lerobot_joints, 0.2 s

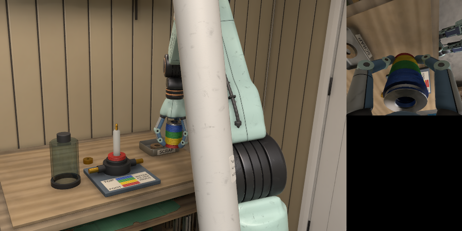R joints 43 15 105 9 52 -160, 324 -313 928, 1 -1 -100, -37 93 -1, 48, tips 0 -31 146, 28 17 146, -28 16 146. Torso joints 190. Base. Camera -232 549 1275, 53 -81 -24, -83 -55 4
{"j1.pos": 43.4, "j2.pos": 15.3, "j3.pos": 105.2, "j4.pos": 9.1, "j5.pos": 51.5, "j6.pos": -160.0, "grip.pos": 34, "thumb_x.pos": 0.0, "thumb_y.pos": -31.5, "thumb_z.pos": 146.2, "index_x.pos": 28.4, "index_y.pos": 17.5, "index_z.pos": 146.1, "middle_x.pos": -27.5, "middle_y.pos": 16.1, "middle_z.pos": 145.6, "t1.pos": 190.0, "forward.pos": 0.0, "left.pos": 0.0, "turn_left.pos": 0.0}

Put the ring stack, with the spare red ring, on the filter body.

{"j1.pos": 42.0, "j2.pos": 11.8, "j3.pos": 102.0, "j4.pos": 8.1, "j5.pos": 58.2, "j6.pos": -160.0, "grip.pos": 24, "thumb_x.pos": 0.0, "thumb_y.pos": -17.3, "thumb_z.pos": 141.7, "index_x.pos": 11.0, "index_y.pos": 6.4, "index_z.pos": 139.4, "middle_x.pos": -11.0, "middle_y.pos": 6.9, "middle_z.pos": 139.5, "t1.pos": 190.0, "forward.pos": -0.1, "left.pos": 0.0, "turn_left.pos": 0.0}
